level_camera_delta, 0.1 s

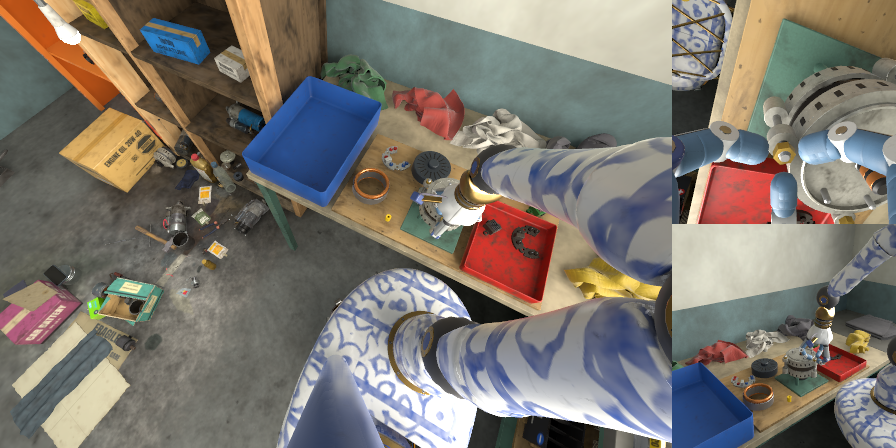R 263 569 262, 7 99 13, 62 -15 77, 23, tips 0 -20 132, 17 10 133, -17 10 133. Base. Camera 711, 0 92 40, 100 0 0

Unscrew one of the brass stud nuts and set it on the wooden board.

R500497500504560508501i500500500m499500500 B500500500
